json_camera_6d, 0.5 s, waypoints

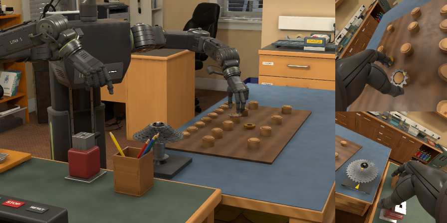R -186 -62 1433, 17 86 48, 82 14 -55, 48, tips 12 -2 105, 12 80 105, 5 37 62, -8 34 55, -18 32 50. L 249 -13 1942, 1 97 24, -35 -23 91, 62, tips 12 -3 105, 20 -77 106, 5 -77 105, -9 -34 56, -18 -33 50. Base. Camera 557, -1 -97 -26
{"right": {"position": [-0.186, -0.062, 1.433], "rotation": [0.544, -0.491, 0.680, 0.821, 0.143, -0.553], "gripper": 0.048, "thumb": [0.012, -0.002, 0.105], "index": [0.012, 0.080, 0.105], "middle": [0.005, 0.037, 0.062], "ring": [-0.008, 0.034, 0.055], "little": [-0.018, 0.032, 0.050]}, "left": {"position": [0.249, -0.013, 1.942], "rotation": [-0.938, 0.091, -0.333, -0.345, -0.225, 0.911], "gripper": 0.062, "thumb": [0.012, -0.003, 0.105], "index": [0.020, -0.077, 0.106], "middle": [0.005, -0.077, 0.105], "ring": [-0.009, -0.034, 0.056], "little": [-0.018, -0.033, 0.050]}, "base": [0.000, 0.000, 0.000]}

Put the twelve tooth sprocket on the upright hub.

{"right": {"position": [-0.186, -0.062, 1.433], "rotation": [0.544, -0.492, 0.680, 0.821, 0.143, -0.553], "gripper": 0.048, "thumb": [0.012, -0.002, 0.105], "index": [0.012, 0.080, 0.105], "middle": [0.005, 0.037, 0.062], "ring": [-0.008, 0.034, 0.055], "little": [-0.017, 0.033, 0.049]}, "left": {"position": [0.249, 0.008, 1.948], "rotation": [-0.941, 0.094, -0.326, -0.339, -0.222, 0.914], "gripper": 0.062, "thumb": [0.012, -0.002, 0.105], "index": [0.020, -0.077, 0.106], "middle": [0.005, -0.077, 0.104], "ring": [-0.008, -0.034, 0.056], "little": [-0.018, -0.033, 0.050]}, "base": [0.000, 0.000, 0.000]}
